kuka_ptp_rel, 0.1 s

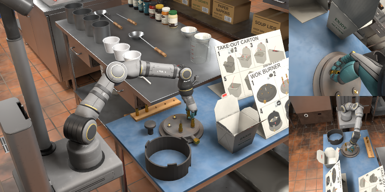R joints -31 57 -51 67 27 71 86, 583 -4 941, 7 36 -93, -13 -92 -37, 11, tips 11 28 104, 20 48 104, 5 55 106. Torso joints 575. Base. Camera -234 -1020 1906, 42 73 -55, 85 -53 -5

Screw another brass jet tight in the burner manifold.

PTP_REL {A1 -0.20, A2 -0.07, A3 -0.04, A4 0.19, A5 -0.10, A6 0.07, A7 0.53}
GRIP(0.0)
SET_middle({middle_x -0.3, middle_y 0.7, middle_z 1.1})
